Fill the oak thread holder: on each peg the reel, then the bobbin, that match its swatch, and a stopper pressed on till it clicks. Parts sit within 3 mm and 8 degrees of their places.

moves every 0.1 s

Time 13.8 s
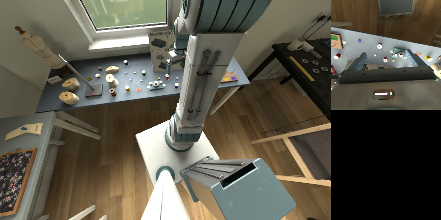C565 R514627374500600499410500457110e516517303

hold
B500500498
B500500493
B500500485
B500500476
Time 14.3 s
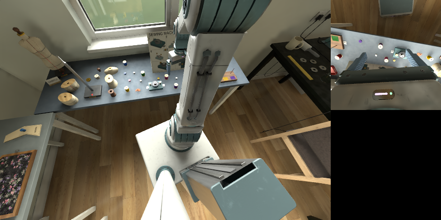C565 R514627374500600499410500457110e516517303

R501500500 B500500469
B500500463
B500500457
B500500451
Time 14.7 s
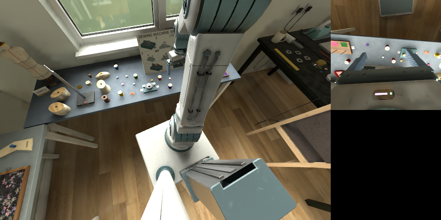C565 R514627374500600499410500457110e516517303

B500500445
B500500439
R501500500 B500500434
B500500430
